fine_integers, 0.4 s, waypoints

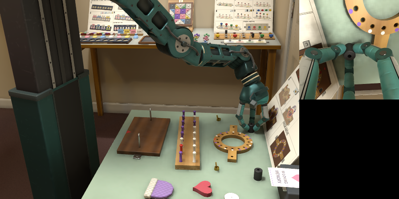R 409 366 26, 0 0 -100, -94 33 0, 17, tips 0 -16 152, 15 8 152, -15 9 153. Base. Camera 603 -717 595, -44 81 -40, 89 46 -5
40890,36577,2571,-18111,25639,-45,1691,0,-1572,15216,1451,838,15229,-1540,889,15267,0,0,0

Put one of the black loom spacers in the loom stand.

40524,36509,3552,-18222,25557,-48,112,0,-388,14668,-120,-45,14360,59,-32,14346,1,0,2
